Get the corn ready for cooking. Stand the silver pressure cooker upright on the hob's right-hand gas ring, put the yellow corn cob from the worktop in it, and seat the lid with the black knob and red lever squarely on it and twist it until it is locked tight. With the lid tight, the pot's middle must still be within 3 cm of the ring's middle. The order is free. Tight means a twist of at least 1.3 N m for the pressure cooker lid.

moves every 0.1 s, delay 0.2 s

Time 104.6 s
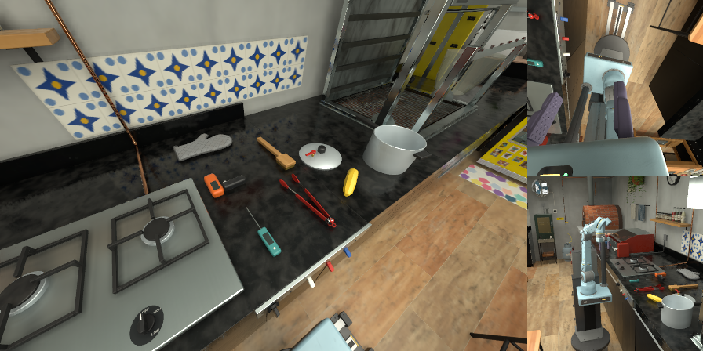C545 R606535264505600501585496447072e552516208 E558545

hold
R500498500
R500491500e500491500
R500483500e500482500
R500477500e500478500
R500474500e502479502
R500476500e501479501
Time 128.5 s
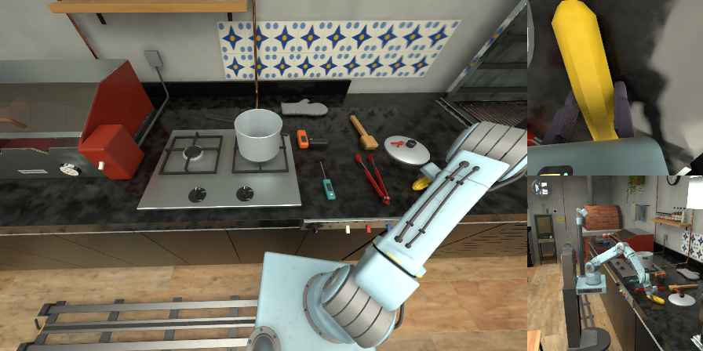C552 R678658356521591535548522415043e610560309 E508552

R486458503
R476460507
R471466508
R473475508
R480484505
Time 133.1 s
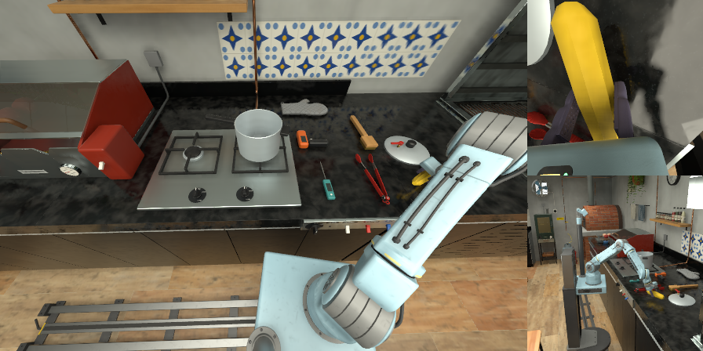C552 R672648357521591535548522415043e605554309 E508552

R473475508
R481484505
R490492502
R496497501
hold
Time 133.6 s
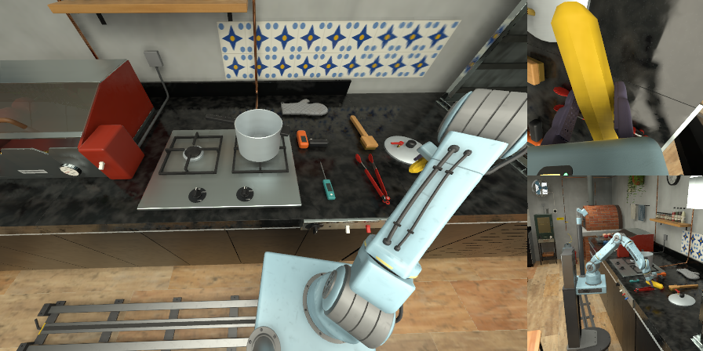C552 R660634361521591535548522415043e591543308 E508552

hold
R491495503500497499500
R480490506500494499500
R465483510498489498500
R454478513497485498500e473481490
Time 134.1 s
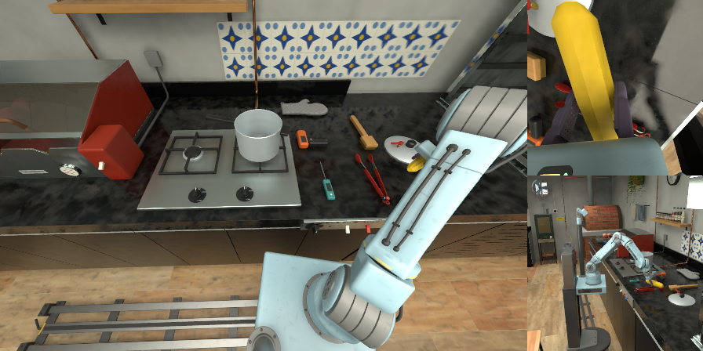C552 R657632362520591535551521416043e589541308 E508552

R446475515497483497500e470479488
R444474515497482497500
R442473516496481497500
R442473516496481497500
R443474516497481497500
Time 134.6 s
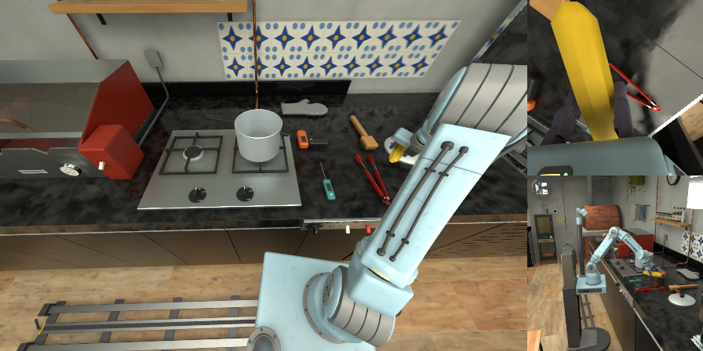C552 R631620369515592536574514434043e575532303 E508552

R443475516497481497500
R443476517496481497500
R442477517496481497500
R442480517497482497500
R440483516497482497500e485497496
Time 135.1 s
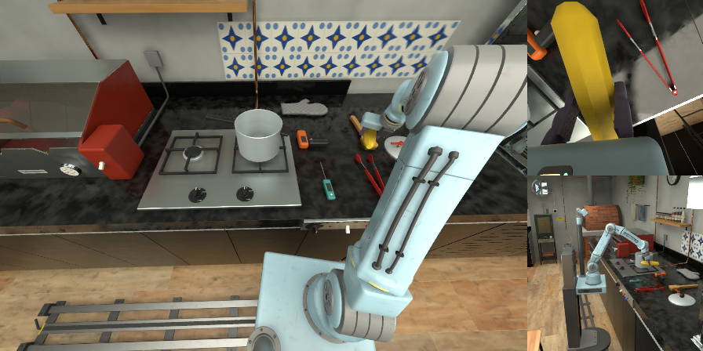C552 R599606378508594533594505465043e559525297 E508552

R439486517498481497500
R439487518499480498500
R439491518499480498500
R437494518499480498500
R438497518500481498500
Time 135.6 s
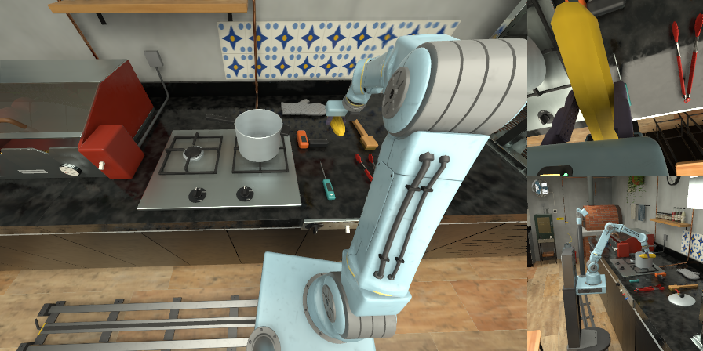C552 R566598388501595531600498500043e549523296 E508552

R437499518501481498500
R438501517500481498500
R437501518500480498500
R437502518500480498500
R438502517501481498500
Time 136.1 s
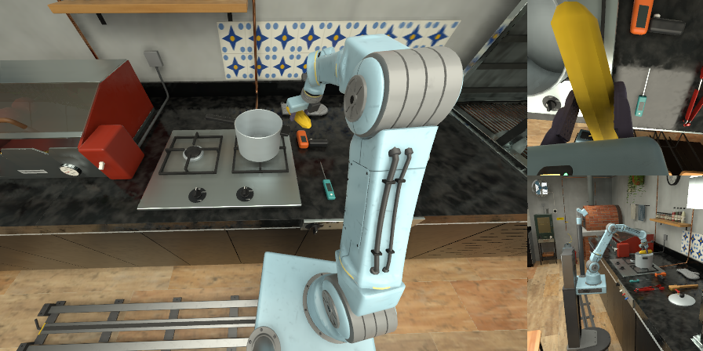C552 R532597397494595530593494536043e540527302 E508552

R440502516501482498500
R443501515500483498500
R457501512500487498500
R472501508500491499500
R487500503
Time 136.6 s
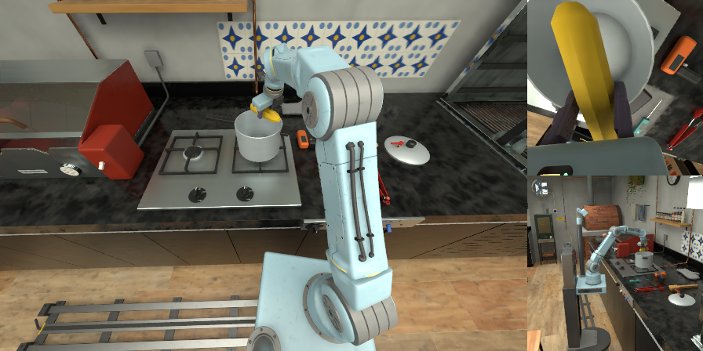C552 R501599406489596527575490565043e529536313 E508552

hold
hold
hold
R501509502e504502503
R502519503
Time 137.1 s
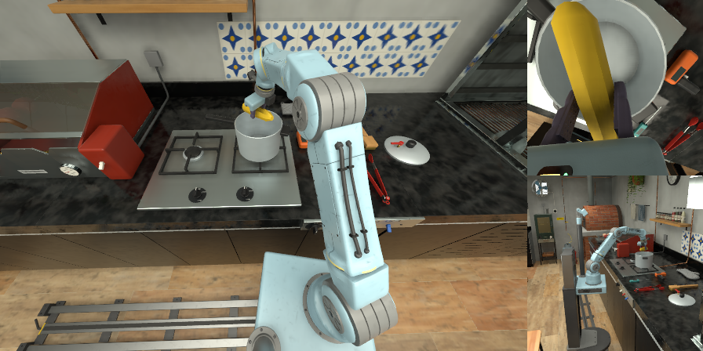C552 R496599408488596527572490569043e525540316 E508552

R502532502500499500500
R500539500
R500543500
R500544501
R501543500
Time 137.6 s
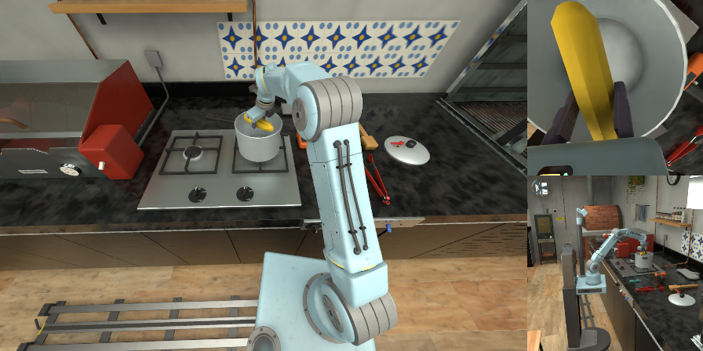C552 R496614409488596527571490569043e526542319 E508552

R500541499
R500532499
R500524499
R500516500
R500513500
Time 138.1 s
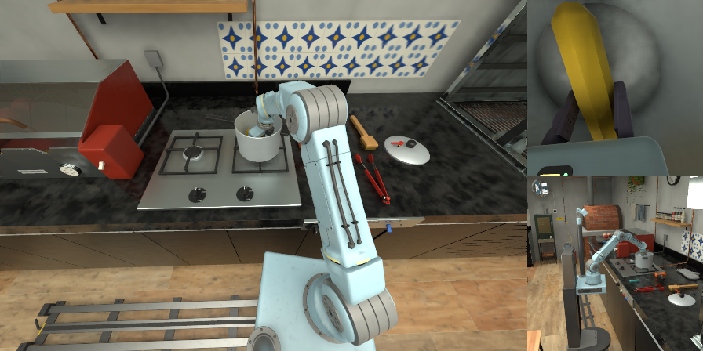C552 R496635409488596527571490569043e524549325 E508552

R500507500
hold
hold
R500501500500500500514
R500501500500500500512
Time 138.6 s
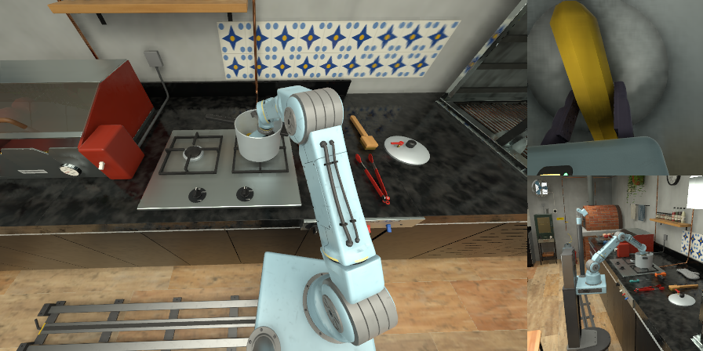C552 R496640409488596527571490569043e523551327 E508552

hold
hold
R500494500
R501485500
R501474500e505491493
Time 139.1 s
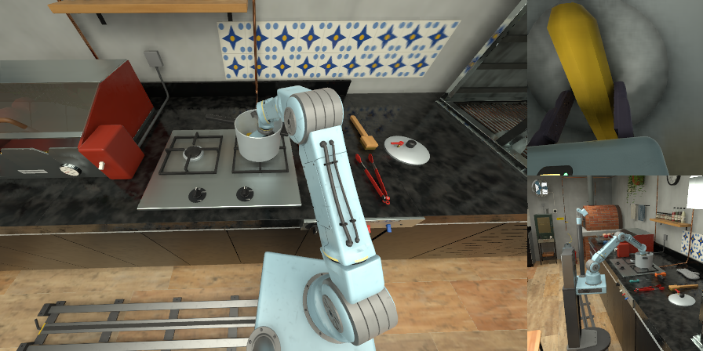C552 R496640409488596527571490569055e523551327 E508552

R501466500e506488491
R500459500e504487489
R500451500e503486488
R499446500e503487488
R499446500
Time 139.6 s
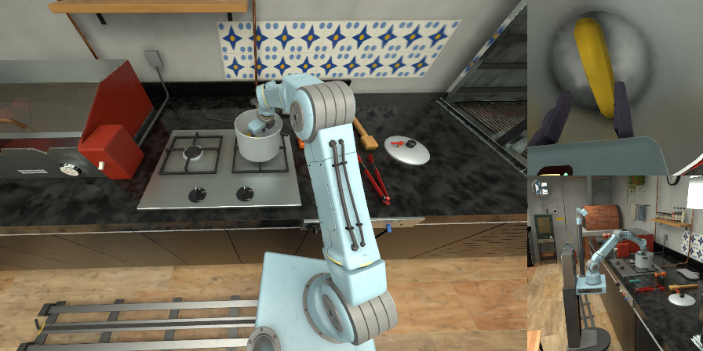C552 R496625409487595527571490569055e525546322 E508552

R499454499
R500466499
R500479500
hold
R499499500
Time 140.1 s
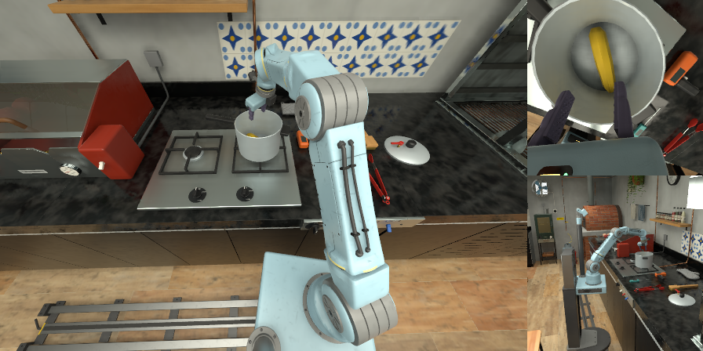C552 R496598409488595527571490569055e526540317 E508552

hold
R500500500
B500498497
B501490488
B504480474
